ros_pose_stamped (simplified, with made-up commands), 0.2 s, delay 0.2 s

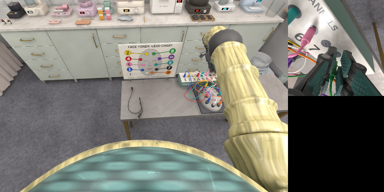R 902 -532 102, -39 -37 -84, 69 -72 -1, 11. Base. Camera 124 -1 810, 60 0 -80, 0 -100 0
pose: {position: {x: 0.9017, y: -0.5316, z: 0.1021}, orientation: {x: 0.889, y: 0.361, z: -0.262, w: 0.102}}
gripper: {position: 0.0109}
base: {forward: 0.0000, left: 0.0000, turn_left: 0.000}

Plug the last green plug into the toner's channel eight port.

pose: {position: {x: 0.9014, y: -0.5321, z: 0.0915}, orientation: {x: 0.889, y: 0.361, z: -0.262, w: 0.102}}
gripper: {position: 0.0059}
base: {forward: 0.0001, left: 0.0000, turn_left: 0.000}
